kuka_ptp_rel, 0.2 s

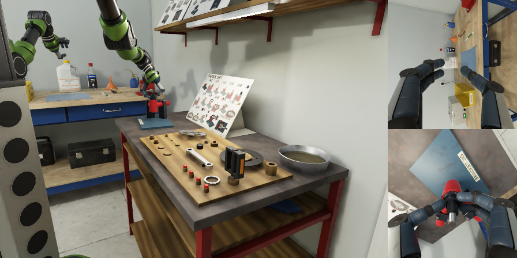R joints -19 41 42 -38 -95 -74, 667 -94 990, 0 0 -100, -5 100 0, 20, tips 0 -20 128, 12 16 129, -12 18 129. L joints 20 8 124 0 -99 0, 610 414 1241, 90 33 -30, -29 -10 -95, 30, tips 0 24 145, 12 -23 146, -12 -23 146. Torso joints 802. Base. Camera -504 -705 1223, 91 29 -30, 31 -95 1

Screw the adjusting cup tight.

R: PTP_REL {A1 0.06, A2 -0.02, A3 0.03, A4 0.16, A5 -0.01, A6 0.11}
R: GRIP(5.1)
R: SET_thumb({thumb_x 0.0, thumb_y -3.6, thumb_z 2.3})
R: SET_index({index_x 0.0, index_y 2.1, index_z 0.5})
R: SET_middle({middle_x 0.0, middle_y 2.4, middle_z 0.9})
L: GRIP(30.2)
